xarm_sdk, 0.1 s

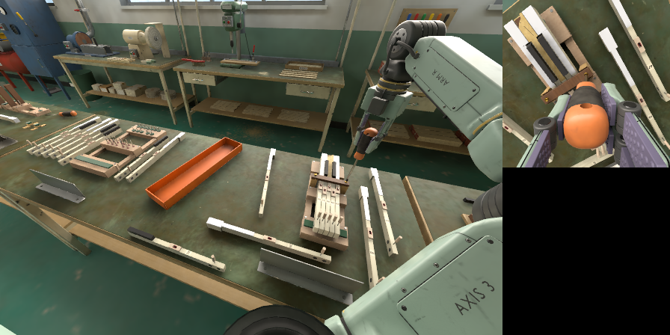R 780 -130 241, 0 0 -100, -54 -84 0, 31. Base. Camera 235 29 539, 71 26 -66, 34 -94 0
arm.set_servo_cartesian([779.9, -130.0, 240.6, 180.0, 0.1, -32.4])
arm.set_gripper_position(217)
base.move(0.0, 0.0, 0.0)

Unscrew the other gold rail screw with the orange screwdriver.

arm.set_servo_cartesian([780.8, -126.5, 238.6, 180.0, 0.1, -1.9])
arm.set_gripper_position(150)
base.move(0.0, -0.1, 0.0)
